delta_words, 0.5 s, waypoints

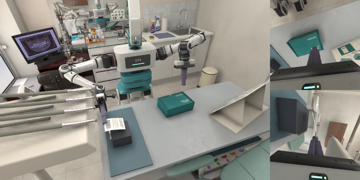R -195 595 544, 26 17 -95, 5 -98 -17, 0. L 321 562 854, 4 97 -26, 99 0 17, 0. Base. Camera 742, -3 58 82, 100 4 0

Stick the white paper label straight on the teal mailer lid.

R right 174 up 5 away 12 tipaway 2 ccw 31 tipleft 6 close 1 L open 1 B500500500
